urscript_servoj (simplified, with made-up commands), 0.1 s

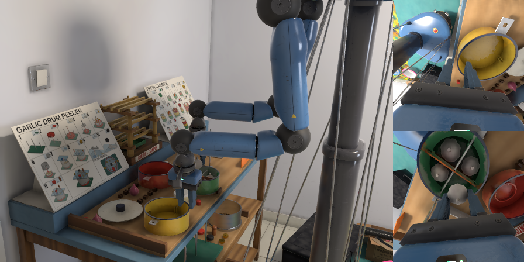R joints -20 4 87 0 -91 65, 438 -84 886, 0 0 -100, 70 71 0, 43. L joints 19 -17 108 10 -93 -107, 314 257 889, 1 -18 -98, 100 3 0, 30. Torso joints 831. Base. Camera -168 1253 1480, 40 -87 -30, -91 -42 3
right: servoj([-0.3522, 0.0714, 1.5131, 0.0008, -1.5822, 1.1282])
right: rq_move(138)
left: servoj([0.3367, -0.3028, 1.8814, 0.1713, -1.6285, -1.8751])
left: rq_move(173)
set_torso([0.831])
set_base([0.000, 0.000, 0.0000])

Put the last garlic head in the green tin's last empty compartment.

right: servoj([-0.3517, 0.0766, 1.4400, 0.0005, -1.5139, 1.1271])
right: rq_move(165)
set_base([0.000, 0.000, 0.0003])
